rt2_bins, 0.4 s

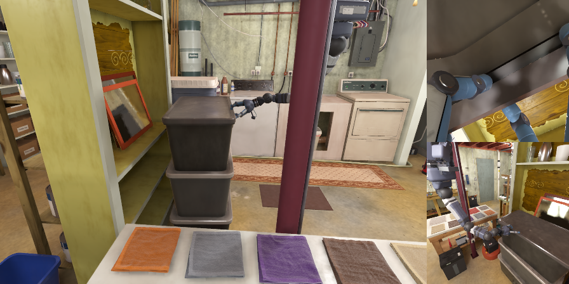R 419 403 300, 17 91 -37, -16 40 90, 24, tips 0 -20 145, 90 -2 145, -4 20 145, -100 0 141. Base. Camera -1160 805 677, 92 -15 -35, -16 -99 0

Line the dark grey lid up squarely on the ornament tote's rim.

0 128 128 128 132 122 131 217 128 95 156 128 126 128 125 172 173 128 128 128 128 128 128
